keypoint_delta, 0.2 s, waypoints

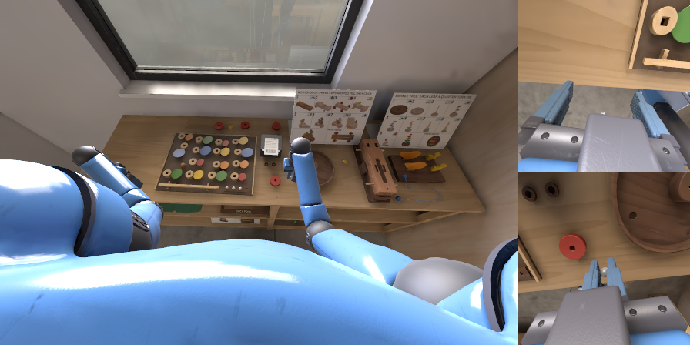R 157 752 391, -1 100 -2, 100 1 1, 14. L -605 732 340, 0 100 0, 99 0 -15, 94. Base. Camera 1650, 0 88 48, 100 0 0

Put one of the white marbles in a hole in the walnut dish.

R622499512515501504487500499 L500500500 B500500500
